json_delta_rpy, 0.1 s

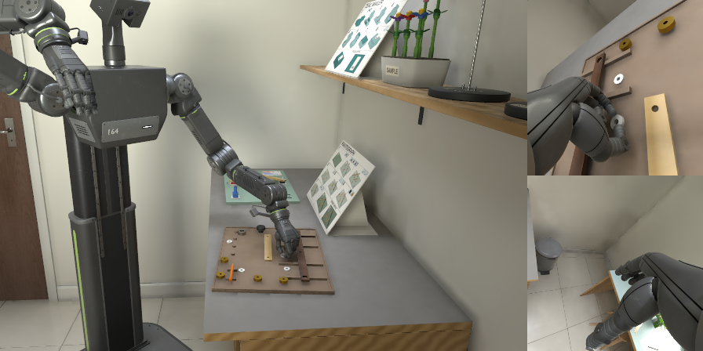R 454 -306 529, 0 0 -100, 100 0 0, 81, tips 13 -10 103, 18 89 104, 3 90 105, -11 90 102, -24 88 86. L 536 263 13, 0 0 -100, -95 32 0, 6, tips 15 -25 90, 15 -52 91, 5 -36 59, -8 -34 52, -18 -33 47. Base. Camera 1264 -676 657, -63 72 -30, 74 67 3

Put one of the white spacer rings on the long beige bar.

{"left": {"position": {"x": 0.1, "y": 0.0, "z": 9.8}, "grip": 0.04}}
